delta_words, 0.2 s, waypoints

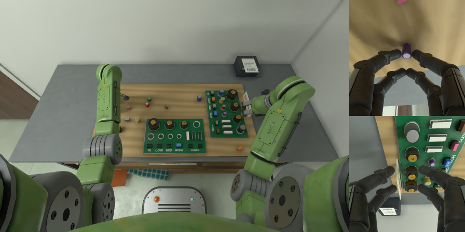R 340 597 368, 0 94 34, -100 0 -1, 37, tips 18 -27 146, 18 26 146, -18 26 147, -18 -26 147. L -340 701 479, -33 94 10, -29 0 -96, 16, tips 18 15 147, 18 -17 146, -18 -8 147, -18 6 147. Base. Head 0 60. Camera 741, 0 87 50, 100 0 0

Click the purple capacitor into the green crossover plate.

R right 0 close 1i500500500m500500500r500500500 L right 0 close 16t500487494i500519492m500517490r500482489 B500500500
